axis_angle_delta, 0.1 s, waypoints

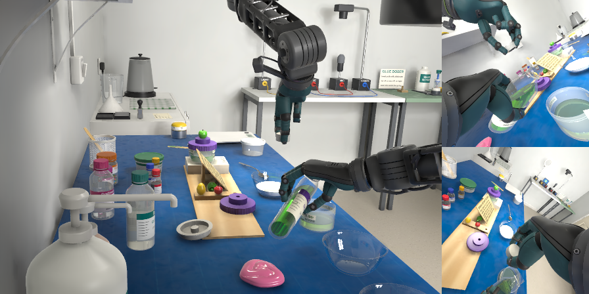R 297 -61 210, 0 0 -100, -21 -98 0, 23, tips 15 23 124, 24 61 125, 6 61 125, -10 43 55. L 282 28 87, 42 -31 -85, -71 47 -52, 33, tips 17 -23 124, 21 -71 125, 4 -71 125, -12 -70 121. Base. Camera 584 889 433, -15 -96 -25, -99 14 3

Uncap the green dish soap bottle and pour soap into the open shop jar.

right position: 0.0 0.1 0.0; rotation: -0.15 0.18 -0.97 0.5; gripper: 0.7; thumb: 0.1 1.3 -0.3; index: -0.1 -0.8 -0.2; middle: 0.0 -0.6 -0.2; ring: 0.0 0.0 0.0
left position: -0.1 0.1 0.1; rotation: 0.69 -0.73 0.05 0.5; gripper: 1.8; thumb: 0.2 -3.5 -1.3; index: -0.1 1.8 -0.5; middle: 0.0 1.3 -0.4; ring: 0.0 0.3 -0.1
base: 0.0 0.0 0.0
